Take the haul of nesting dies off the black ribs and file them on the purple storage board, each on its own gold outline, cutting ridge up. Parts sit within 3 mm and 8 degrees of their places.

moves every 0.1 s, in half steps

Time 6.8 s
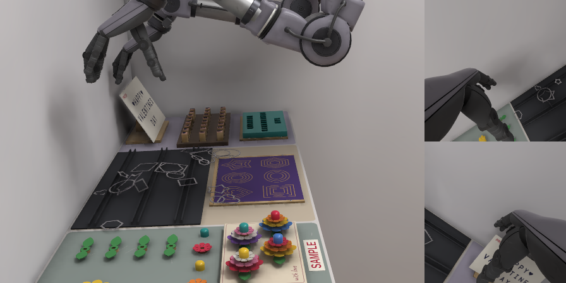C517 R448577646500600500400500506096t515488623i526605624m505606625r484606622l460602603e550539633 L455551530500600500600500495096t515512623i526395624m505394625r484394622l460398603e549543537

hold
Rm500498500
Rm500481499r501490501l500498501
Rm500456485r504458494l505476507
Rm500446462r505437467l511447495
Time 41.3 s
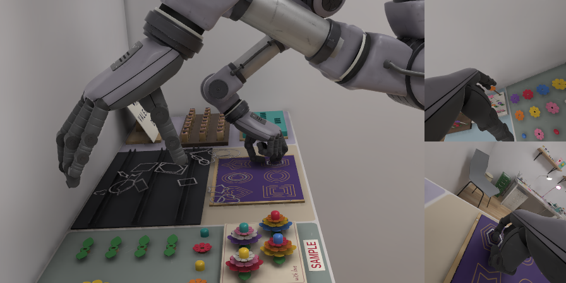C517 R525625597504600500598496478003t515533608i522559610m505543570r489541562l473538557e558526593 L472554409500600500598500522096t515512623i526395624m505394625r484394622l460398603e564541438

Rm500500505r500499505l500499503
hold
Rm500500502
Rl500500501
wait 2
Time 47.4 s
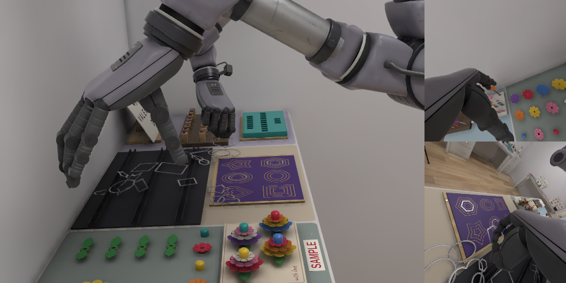C517 R499609603483598499546507411000t515540608i521552610m505544564r488542558l472539553e545497625 L472554409500600500598500522096t515512623i526395624m505394625r484394622l460398603e564541438

R622526504495524496500
R602532502497518497500
R583534502499514498500
R556528501499508498500
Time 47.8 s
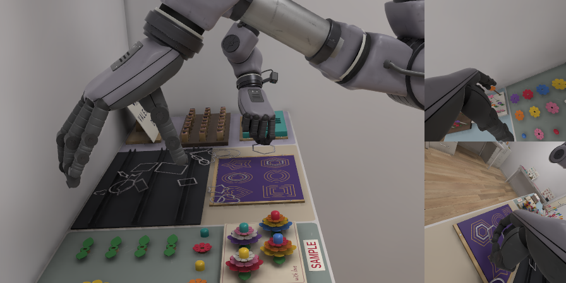C517 R523616603484599499532504405000t515540608i521552610m505544564r488542558l472539553e557495623 L472554409500600500598500522096t515512623i526395624m505394625r484394622l460398603e564541438

R531520501499504498500
R512510502
hold
hold
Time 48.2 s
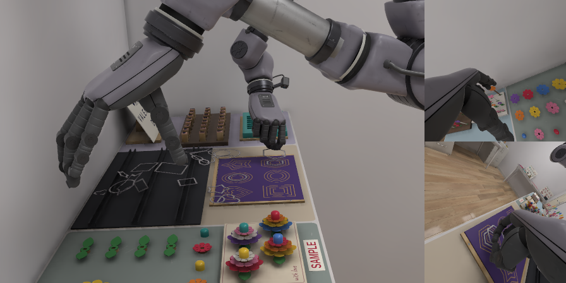C517 R527618603485599499530504405000t515540608i521552610m505544564r488542558l472539553e559497621 L472554409500600500598500522096t515512623i526395624m505394625r484394622l460398603e564541438

R500500500
R500502500
R499508502495500496500
R499512504488498492500
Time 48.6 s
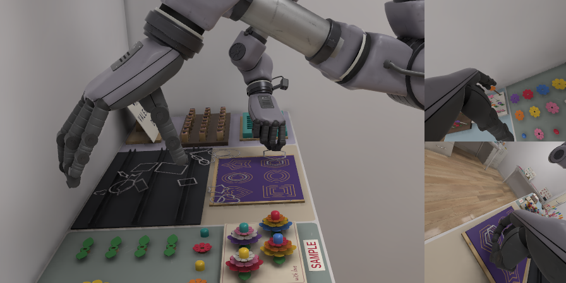C517 R527619604487599496531500405000t515540608i521552610m505544564r488542558l472539553e558498621 L472554409500600500598500522096t515512623i526395624m505394625r484394622l460398603e564541438

R499514502484498491500
R499516502484498491500
R500518500
R498516499497500497500
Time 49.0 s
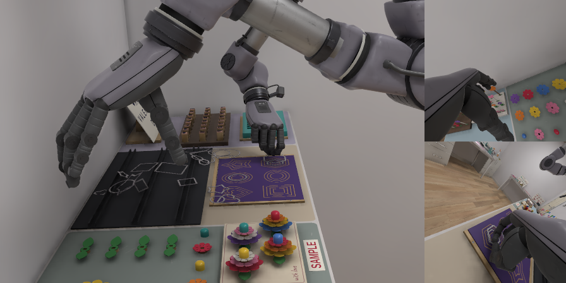C517 R527623604492599487532490406000t515540608i521552610m505544564r488542558l472539553e555506617 L472554409500600500598500522096t515512623i526395624m505394625r484394622l460398603e564541438

R500512500
R500510500t501503499
Rt500501499i500499499
Rt500499500i500501500
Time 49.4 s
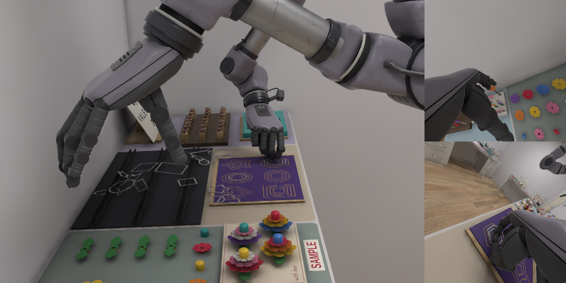C517 R527625603493599487531490406000t515540608i521552610m505544564r488542558l472539553e554508615 L472554409500600500598500522096t515512623i526395624m505394625r484394622l460398603e564541438

hold
Rt500498500i500503500m500500502r500500501l500500501
Rt500494500i500506500m500499505r500499504l500499504
Rt500494500i501507500m500500506r500499505l500499504
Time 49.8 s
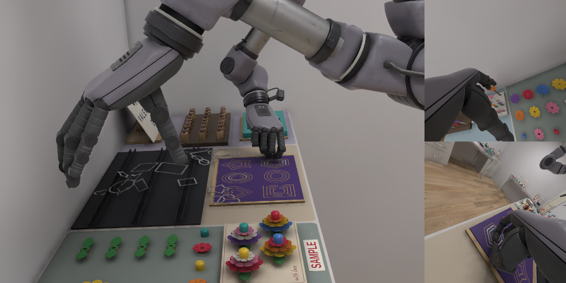C517 R527625603493599487531490406000t515536608i522557609m505544568r488541560l473539555e554508615 L472554409500600500598500522096t515512623i526395624m505394625r484394622l460398603e564541438

Rm500500506r500499505l500499504
Rm500500505r500499504l500499503
hold
hold
Rm500500501r500500501l500500501
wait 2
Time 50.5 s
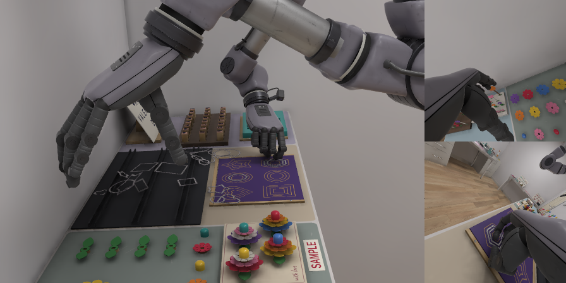C517 R527625603493599487531490406004t515533608i522560610m505544574r489540566l473538560e554508615 L472554409500600500598500522096t515512623i526395624m505394625r484394622l460398603e564541438

R500490500
R497478497500498500500
R484466483499486504500
R467462463500474506500t500502500i500498500
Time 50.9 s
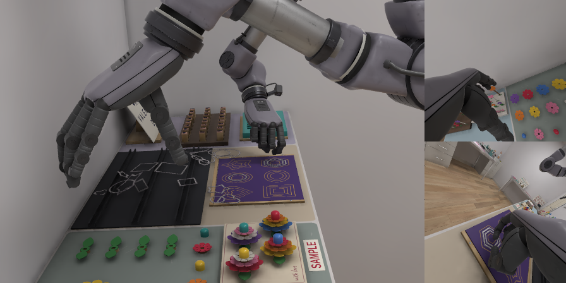C517 R526620602492599486536490407004t515533608i522560610m505544574r489540566l473538560e555504618 L472554409500600500598500522096t515512623i526395624m505394625r484394622l460398603e564541438

R448468438500462508500t500501500i500499500
R433478419497454510500t501503499i500497499m500500499r500500499l500500499
R422488405497450510500t500501500i500499500m500500501r500500501l500499500
R422498407497454510500t500499500m500500501r500500501l500499500
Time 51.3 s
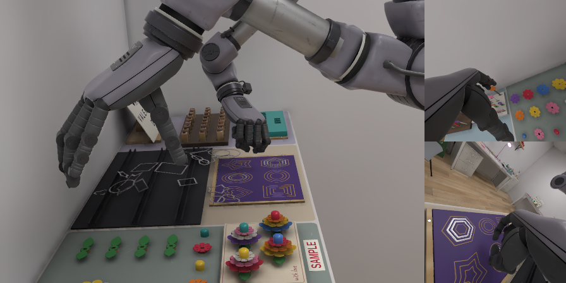C517 R512615585491598482565493424001t516535608i522558609m505544574r489540566l473537559e554511613 L472554409500600500598500522096t515512623i526395624m505394625r484394622l460398603e564541439

R420508406495456509500t500502499i500498499m500500499r500500499l500500499
R423514409496462507500t500500501i500499500m500500499r500500499l500501500
R435518419498470506500t500500501
R449520436499476504500t501502499i500497499m500500499r500500499l500500499
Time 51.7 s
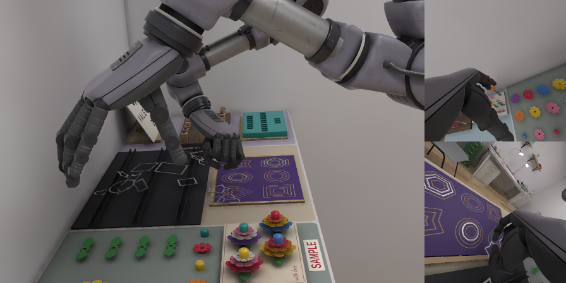C517 R496617565491597477584495446001t515535608i522557609m505544574r489540565l473538559e546531590 L472554409500600500598500522096t515512623i526395624m505394625r484394622l460398603e564541439

R464516455499484502500t500501500i500499500m500500501r500500501l500500501
R475512471500492500500t500503499i500498499m500500499r500500499l500500499
R490506486500496500500t499500501i500501501m500500501r500500501l500500501
Rt500500501
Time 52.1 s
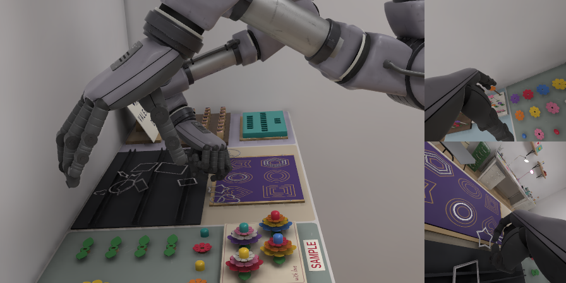C517 R490620558492597475589495454000t515537608i522555609m505544573r489540565l473538559e540536579 L472554409500600500598500522096t515512623i526395624m505394625r484394622l460398603e564541439

hold
hold
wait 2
R499500502
hold
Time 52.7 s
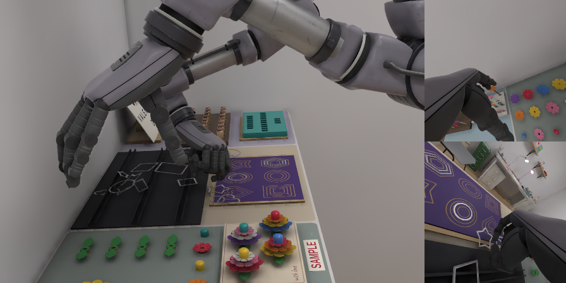C517 R490620558492597475589496454000t516537609i522556609m505544574r489540566l473538560e540536580 L472554409500600500598500522096t515512623i526395624m505394625r484394622l460398603e564541438

hold
hold
R500510500
R500518500
R500518500
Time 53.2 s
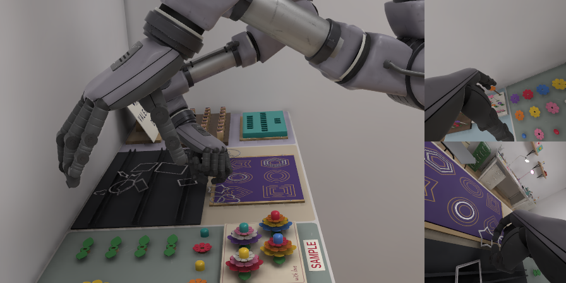C517 R490622558492597475589495454000t516537609i522556609m505544574r489540566l473538560e539536579 L472554409500600500598500522096t515512623i526395624m505394625r484394622l460398603e564541438

R500516500
R500514500
R501510498
R500506500
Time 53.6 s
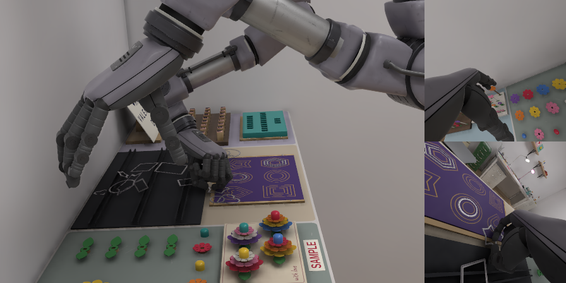C517 R490625558492597475589496454000t516537609i522556609m505544574r489540566l473538560e538537577 L472554409500600500598500522096t515512623i526395624m505394625r484394622l460398603e564541438

R500502500
Ri500501501
hold
Rt500502500i500499501
Rt500505500i500496501
Ri500495500
Rt500505500i500495500
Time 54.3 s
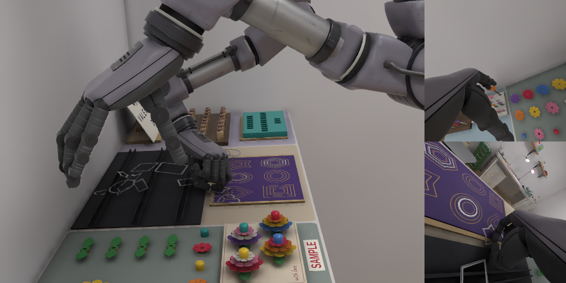C517 R490625558492597475589495454000t516540609i521553609m505544574r489540566l473538560e538537577 L472554409500600500598500522096t515512623i526395624m505394625r484394622l460398603e564541438

Rt500502499i500498499l500500499
Rt501504497i500496498m500500497r500500497l500500497
hold
Rt501505497m500500497r500500497l500500497
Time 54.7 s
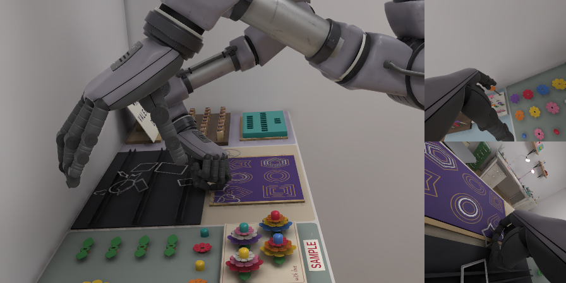C517 R490625558492597475589496454000t515540609i521552609m505544572r489540564l473538557e538537577 L472554409500600500598500522096t515512623i526395624m505394625r484394622l460398603e564541438

Rm500500497r500500497l500500498
Rt501504498i500497499r500500498
Rt500501500i500499500m500500501r500500501l500500501
Rt500499500i500501500
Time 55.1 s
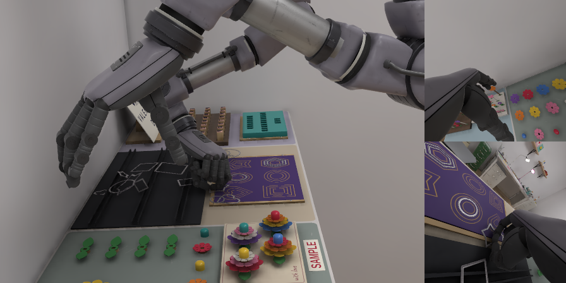C517 R490625558492597475589496454000t515540609i521552609m505544569r489540561l473538555e538537577 L472554409500600500598500522096t515512623i526395624m505394625r484394622l460398603e564541438

hold
Rt500498500i500501500
Ri500502500
Rt500497500i500504500
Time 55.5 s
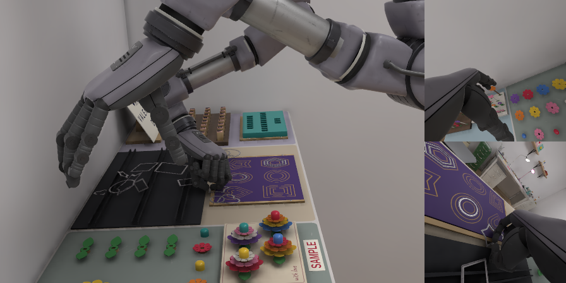C517 R490625558492597475589496454000t515538609i521553609m505544571r489540563l473538557e538537577 L472554409500600500598500522096t515512623i526395624m505394625r484394622l460398603e564541438

Rt500494500i501509501m500500501r500500501l500500501
Rm500500502r500500502l500500502
Rm500500502r500500502l500500502
Ri500503501m500500502r500500502
Rl500500501
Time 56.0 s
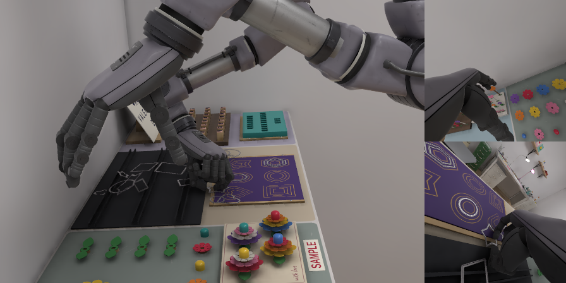C517 R490625558492597475589496454004t515533609i522561609m505544574r489540566l473538559e538537577 L472554409500600500598500522096t515512623i526395624m505394625r484394622l460398603e564541438

R500498500i500502501
R502490501
R502478501t501500499i500500501
R500470500i500498500
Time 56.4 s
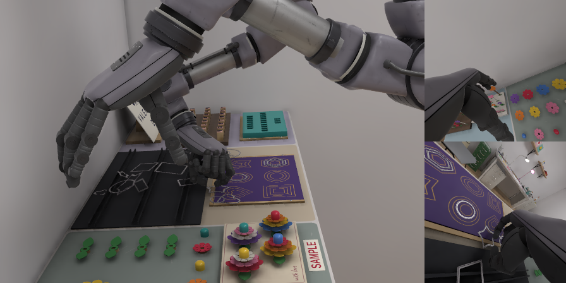C517 R490622558492597475589496454005t515533608i522562610m505544574r489540566l473538559e539537578 L472554409500600500598500522096t515512623i526395624m505394625r484394622l460398603e564541438

R498470499
R500482500
hold
R500500500
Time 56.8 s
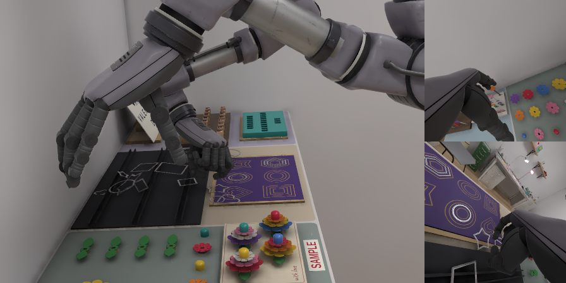C517 R490618558492597475589496454004t516533608i522561610m505544574r489540566l473538559e541536580 L472554409500600500598500522096t515512623i526395624m505394625r484394622l460398603e564541438

hold
hold
hold
R516498496500490500500t500502500i500496499
R533498494500482500500t500501500i500498499
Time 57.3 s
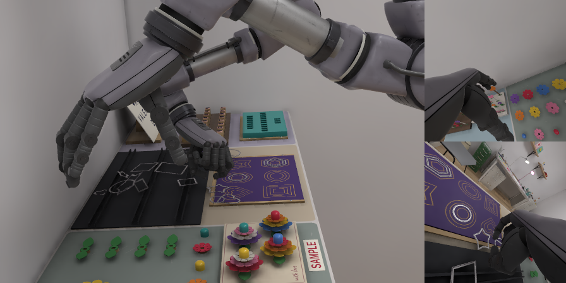C517 R491618558493597475590496457004t516533608i522560610m505544574r489540566l473538559e542536580 L472554409500600500598500522096t515512623i526395624m505394625r484394622l460398603e564541438

R538506491500482500500t500503499i500496498m500500498r500500498l500500498
R533512494500486500500t500501500i500499500m500500501r500500501l500500501
R518510497500492500500m500500501r500500501l500500501
Rt500502499i500498499m500500499r500500499l500500499
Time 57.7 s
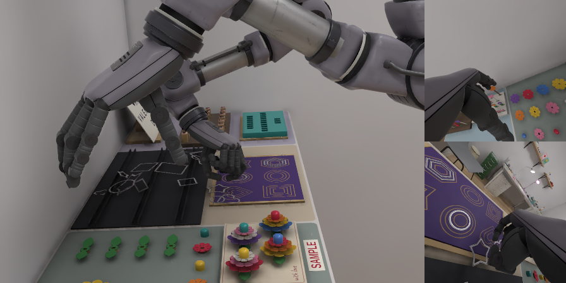C517 R498620557495597474594496466001t516535608i522557609m505544574r489540566l473538560e546536576 L472554409500600500598500522096t515512623i526395624m505394625r484394622l460398603e564541438

Rt500501500i500500501m500499500r500500499l500500499
Rt500501500i500499500m500500499
Rt500500501i500501501m500500501r500500501l500500501
R500508500
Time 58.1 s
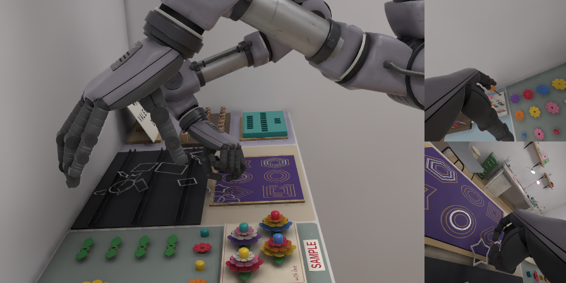C517 R498620557495597474594496466000t516536608i522556609m505543574r489540566l473538559e546536576 L472554409500600500598500522096t515512623i526395624m505394625r484394622l460398603e564541438

R501518498
R499520498
R500518500
R501514502
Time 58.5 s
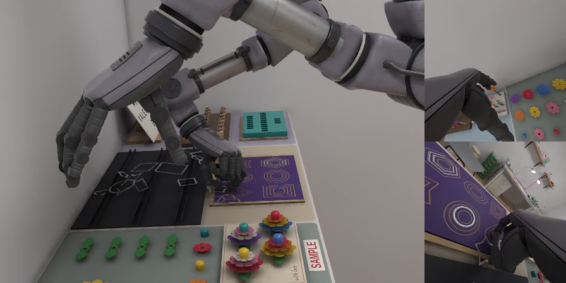C517 R498624557496597474594495466000t516536608i522557610m505543574r489540566l473538559e544537574 L472554409500600500598500522096t515512623i526395624m505394625r484394622l460398603e564541438

R500508500
R498504499
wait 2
Rt500503500i500497500
Rt500505500i500495500
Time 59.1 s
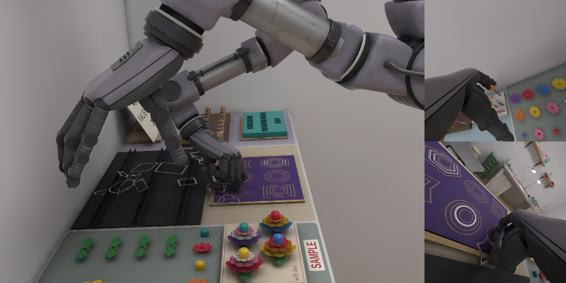C517 R498625557495597474594496466000t516536608i522556609m505543574r489540566l473538559e543537574 L472554409500600500598500522096t515512623i526395624m505394625r484394622l460398603e564541438

hold
Rt500504500i500495500
Rt500499500i500499500
Rt500502498i500497498m500500499r500500499l500500499
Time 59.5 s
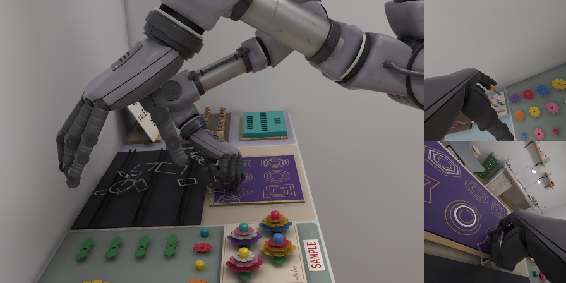C517 R498625557495597474594496466000t516540609i521552610m505543574r489540566l473538559e543537574 L472554409500600500598500522096t515512623i526395624m505394625r484394622l460398603e564541438

Rt501504498i500496498m500500497r500500497l500500497
hold
Rm500500497r500500497l500500498
R500496500m500500497r500500497l500500498
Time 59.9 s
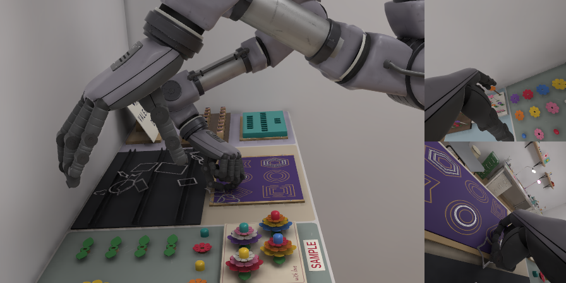C517 R498625557495597474594496466000t515540608i521552609m505543571r489540563l473538557e543537574 L472554409500600500598500522096t515512623i526395624m505394625r484394622l460398603e564541438

R500486500t501503499i500498499m500500497l500500498
R503470505500506500500t500502499m500500497r500501498l500501498
R504452516500516500500l500501499
R511446539500538500500i500498499l500501500
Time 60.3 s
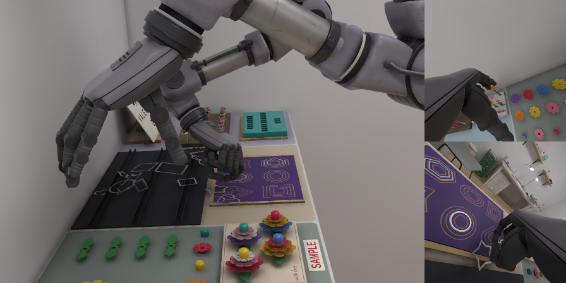C517 R498618558494597475592496461000t515541608i521551609m505544567r488541560l473538554e547535579 L472554409500600500598500522096t515512623i526395624m505394625r484394622l460398603e564541438

R518452564498562499500t501503499i500497499
R524468587496580499500t501503498
R523488601496586501500t501504498i500497498m500501499r500501499l500500499
R524510606498582501500t501502499i500498499
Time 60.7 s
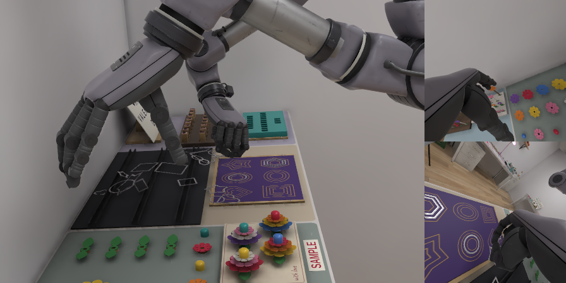C517 R502612576482597481558495419000t515541608i521551609m505544567r488541560l473539554e554513611 L472554409500600500598500522096t515512623i526395624m505394625r484394622l460398603e564541438

R520528598499566502500
R515536574499546502500m500500501r500499501l500500501
R511530547499528502500
R505520525499514502500
